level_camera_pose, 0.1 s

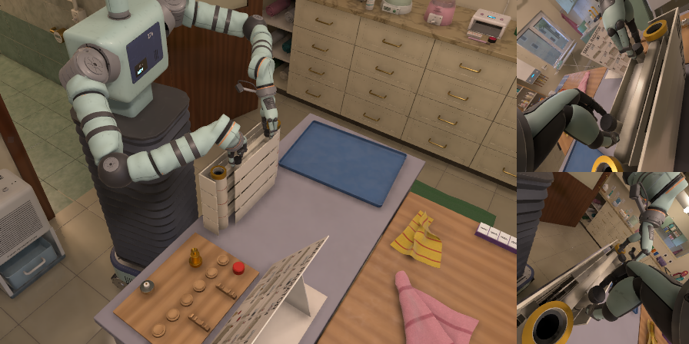R -30 869 957, -1 100 -1, 47 1 88, 23, tips 13 15 104, 13 63 106, 5 37 62. L 65 869 1098, 0 100 1, -42 -1 91, 21, tips 12 -16 104, 13 -63 106, 6 -36 62. Base. Camera 1968, 3 69 72, 100 -4 0
R492717489499600499547501588023t500500500i500500500m500500500 L516717525500600501458499591021t500500500i500500500m500500500 B500500500

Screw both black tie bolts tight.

R492717489499600499502501600022 L517717524500600500421500562021t500499500
